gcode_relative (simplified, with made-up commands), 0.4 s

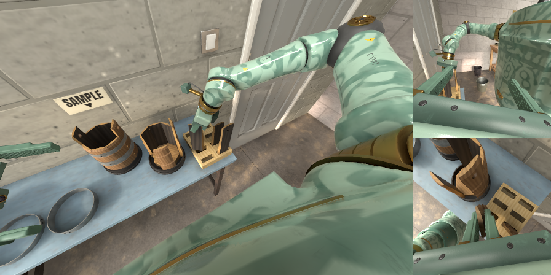R 432 -167 228, 28 31 -91, 75 -66 1, 12. L 293 151 417, -27 -96 -7, -94 28 -19, 110. Base. Head -30 53. Camera 111 -37 625, 52 -30 -80, -50 -87 0

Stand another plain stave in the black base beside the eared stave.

T1 G91 G1 X-2.0 Y13.1 Z2.8 A-0.1 B-0.2 C-16.7 S9.1
